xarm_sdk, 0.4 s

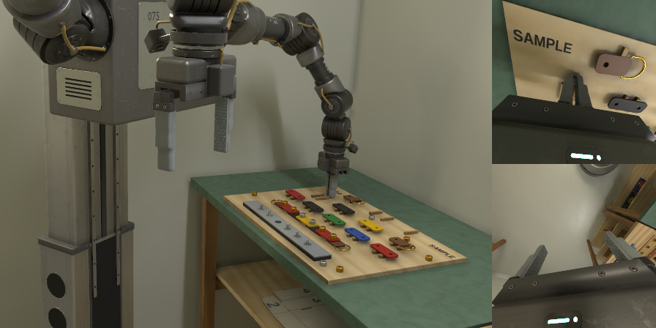R 486 -406 425, 0 0 -100, 0 100 0, 110. L 214 709 28, 0 0 -100, 82 -57 0, 6. Base. Camera 941 -1050 627, -49 83 -27, 85 52 5
right.set_servo_cartesian([485.6, -406.4, 424.8, -180.0, 0.0, 180.0])
right.set_gripper_position(850)
left.set_servo_cartesian([214.2, 709.5, 28.5, 179.8, 0.1, 55.5])
left.set_gripper_position(48)
base.move(0.0, 0.0, 0.0)

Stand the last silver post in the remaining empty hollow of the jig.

right.set_servo_cartesian([485.4, -406.7, 424.7, -180.0, 0.0, 180.0])
left.set_servo_cartesian([214.8, 706.7, 44.8, 179.9, 0.0, 54.5])
left.set_gripper_position(3)
